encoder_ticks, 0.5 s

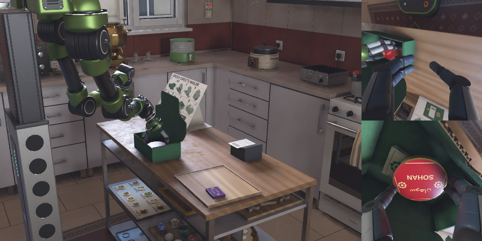R joints -50 32 49 -41 -81 -73, 502 190 843, 12 12 -98, -69 73 0, 91, tips 0 -57 146, 12 52 146, -12 50 147. L joints 28 11 102 -17 -105 -122, 449 408 952, 2 -38 -93, -3 92 -38, 30, tips 0 25 145, 12 -23 146, -12 -23 146. Torso joints 699. Base. Camera -355 -1589 1631, 47 83 -32, 87 -49 0
1476,2414,2607,1585,1131,1219,91,0,-57,146,12,52,146,-12,50,147,2368,2167,3212,1858,859,661,30,0,25,145,12,-23,146,-12,-23,146,699,0,0,2048

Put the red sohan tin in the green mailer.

1475,2412,2604,1581,1132,1224,101,0,-63,145,12,58,146,-12,56,147,2368,2167,3214,1858,857,661,30,0,24,145,12,-23,146,-12,-22,146,699,0,0,2048
